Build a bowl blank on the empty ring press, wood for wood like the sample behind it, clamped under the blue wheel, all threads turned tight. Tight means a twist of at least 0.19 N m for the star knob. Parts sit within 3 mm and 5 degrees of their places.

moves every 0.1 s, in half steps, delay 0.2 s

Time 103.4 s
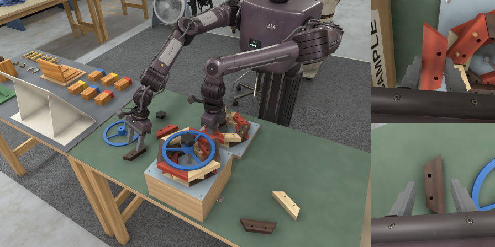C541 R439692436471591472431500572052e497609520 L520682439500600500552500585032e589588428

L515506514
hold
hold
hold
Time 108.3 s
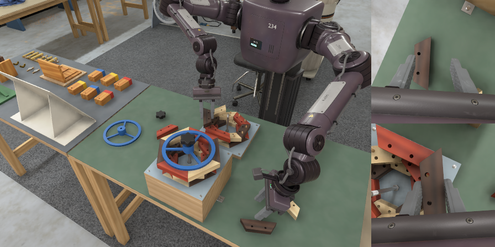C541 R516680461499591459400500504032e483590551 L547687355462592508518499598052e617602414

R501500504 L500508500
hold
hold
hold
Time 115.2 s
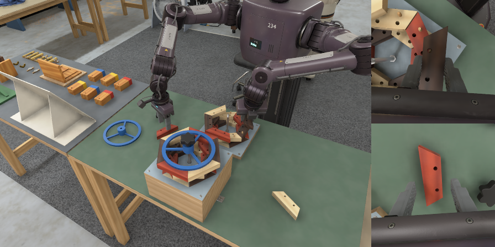C541 R469694469500600500443500582052e486601537 L557683461501591540600500497032e624592415

R501522502 L501516502
L502518503
L502512503
L501506502
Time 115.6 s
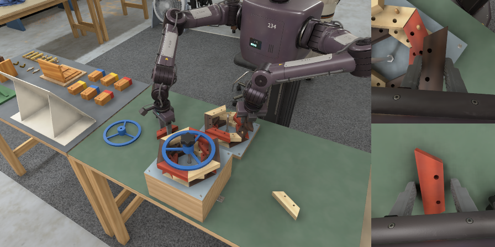C541 R469703468500600500443500582052e486606536 L558686461501591541600500497032e624593415

hold
hold
R501502502500500500460 L501506502500500500510
R501502502500500500460 L501506502500500500509
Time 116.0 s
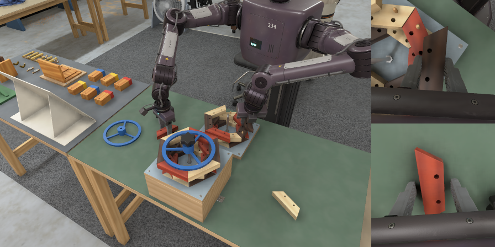C541 R469702468500600500443500582052e486605536 L558687461501591541600500497032e624593415

R501502502500500500460
hold
R500502503500500500464
hold
R502500503 L501498502
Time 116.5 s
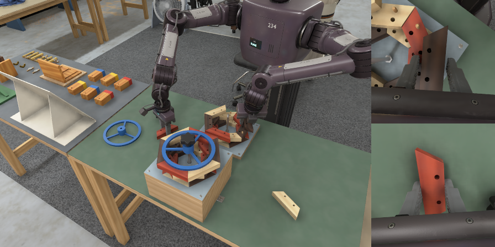C541 R469703468500600500443500582032e486606536 L558688461501591541600500497041e624594415

R502492503 L501492502
R502476503 L501484502
R505444504498496501500 L501468502
R512414503498492501500e503446510 L501458502500498500511
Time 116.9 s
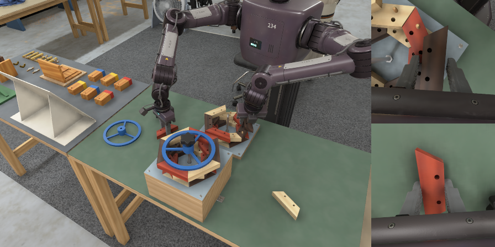C541 R469702468500600500443500582032e486605536 L558687461501591541600500497041e624593415

R530398507500480500500e508430511 L503464490500486500500
R549394508502466499500e517418512 L505478476500468500500
R567406509502454499500e520422513 L505490456500446500500
R581428511502444499500e518438514 L506500438500426500500
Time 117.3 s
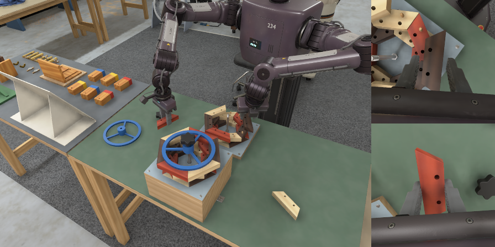C541 R473685469500600499436500577032e486594540 L558679460499591541600500501041e628591415

R584458514500440500500 L507502427500412500500
R582484513500440500500 L509502423500408500500
R582498513502442499500 L508502421500406500500
R582502513502442499500 L508502418500406500500
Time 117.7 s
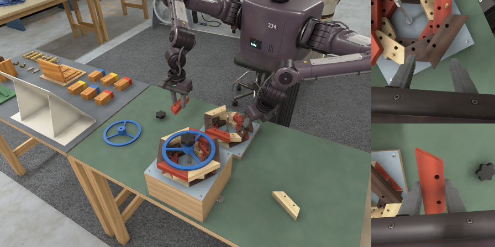C541 R489668471499600500411500545032e489580544 L559678447479591535585500552052e646597416

R582502513499440498500 L510502417499406498500
R582502513499440498500 L513502418499406498500e532508513
R582502513500442500500 L514508419498406501500e517502510
R582502513500442500500 L514512416498406501500
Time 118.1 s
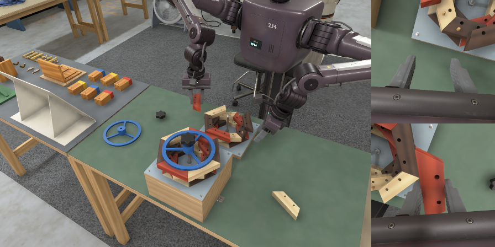C541 R508668474500600500400500501032e491577543 L561678428461591512529500596052e662604420

R582504513500440500500e523478480 L517516417500404500500
R582508513500440500500 L518522418499404498500
R581524514500442500500 L520524420499406498500
R578542514500444497500 L522526420500406500500
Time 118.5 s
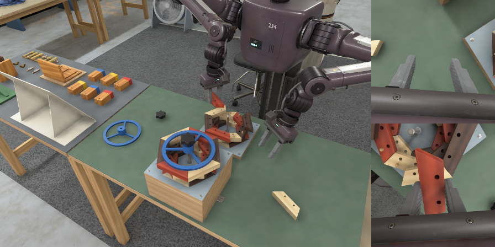C541 R526668476499600500410499456032e495574539 L565680409463591483457499590052e663604421

R570554513500450497500 L524526422498406501500e430484477
R556554511500460500500 L523526425497406500500e419480479
R535540506500476500500 L524524426499406498500e414484482
R516522505499488498500 L525522431500408500500
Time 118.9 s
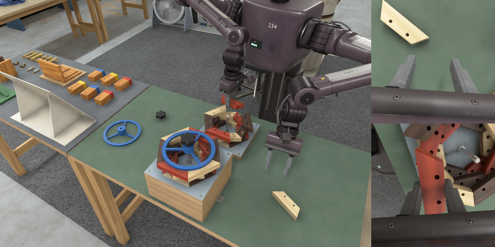C541 R543676478500600500437500423032e500575530 L570686391484591463408499539052e652602417

R505510504 L521516442500420500500
L515512456500436500500
L511508474498460501500
L507504490497480500500
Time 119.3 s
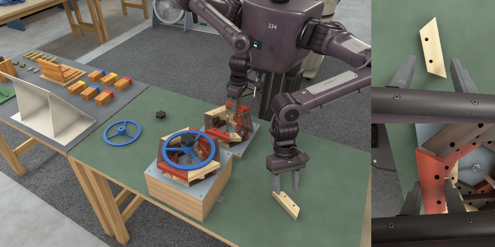C541 R548682479500600500447500415032e502577526 L575691375511592461404500472052e635601414

L503500498
L500500503500498500500
L500500503
hold
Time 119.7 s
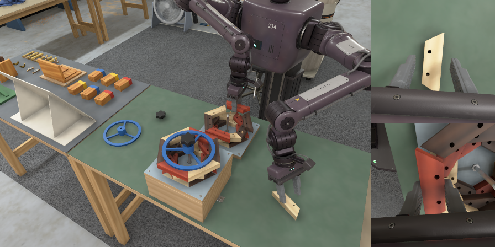C541 R548682479500600500447500415032e502577526 L577692370519591464412500453052e629602413

R500502503 L500504503
R500504503 L500522503500502500500
R500508503500498500500 L500542503
R497512500 L500544503
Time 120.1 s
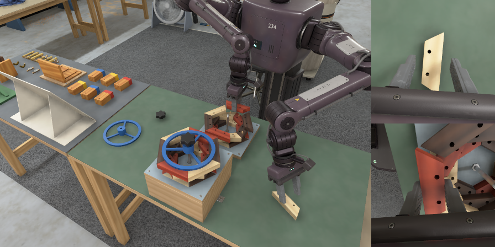C541 R548682479500600500447500415032e502577526 L577692370519591464412500453052e629602413

R496514498 L500536503
R498514501 L501522504
R502514503
R502514503
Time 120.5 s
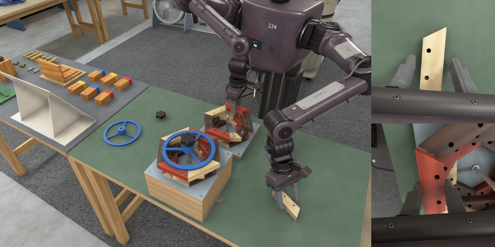C541 R548684478500600500448500415032e502579525 L577701370519591464411500454052e627606413

R500516503
R500514503
R500512503
R500508503
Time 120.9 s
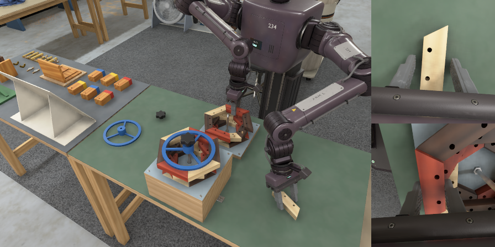C541 R548687479500600500448500415032e502580524 L577702371519591464411500454052e627606413

hold
hold
R500504503500500500510 L498500501500500500460
R500504503500500500509 L498500501500500500460
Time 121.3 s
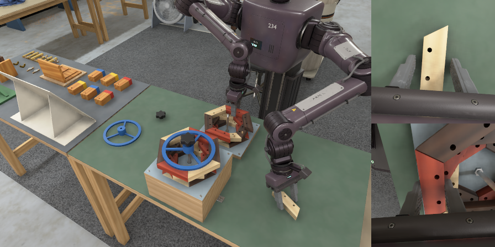C541 R548688479500600500448500415032e502581524 L577702371519591464411500454052e627606413

L501500502497500500460
L502500503497500500460
L501500504500500500465
L500500503
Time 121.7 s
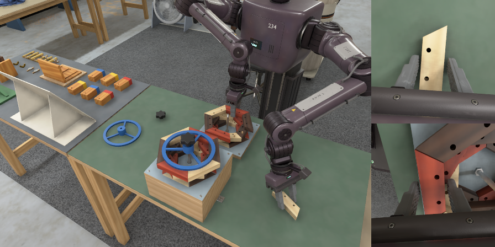C541 R548688479500600500448500415041e502581524 L577702371519591464411500454035e627606413

L500498503
R500494503 L500490503
R500484503 L499474506500498500500
R500468503 L496444515500492500500e495466504
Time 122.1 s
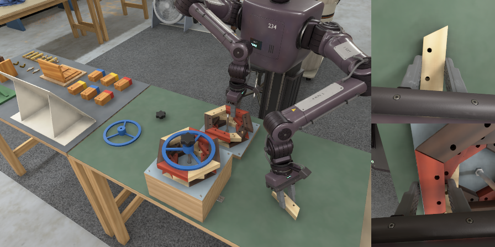C541 R548688479500600500448500415041e502581524 L577701371519591464411500454032e627606413

R498458504500502500514 L492418526500486500500e486442508
R480464503499508498500 L485408544500474500500e467434513
R458478501498516497500 L477418560500464500500e445418524
R426492498496526495500 L475448569499458498500e430424530
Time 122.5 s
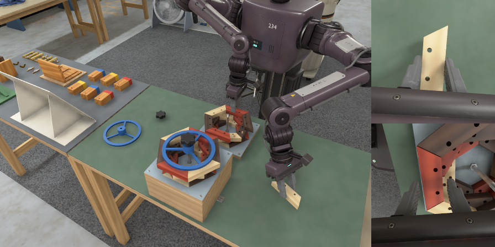C541 R547681478500600500446500416041e502577526 L575687374521591466416499446032e627599414

R399500496495536494500 L474476572500454497500e427448530
R384502495494540495500 L474494572502454499500e432466529
R378500495492542496500 L474500572500454500500e438478527
R378500495491544494500 L476500574500456500500e444486525
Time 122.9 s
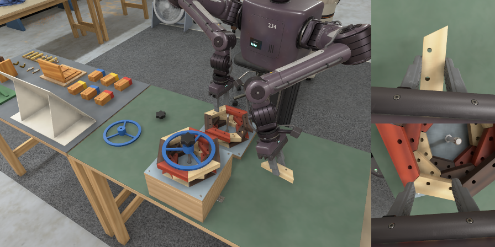C541 R528679477504600496429500430055e494578537 L569677389532591474437500422032e614585419

R376500496491546494500 L475500577500456500500e447488525
R374502495492546496500 L475502577501454502500e454490525
R374504495490544497500 L474502575501454502500e457492525
R374508493489544498500 L473502573500454500500e458492527
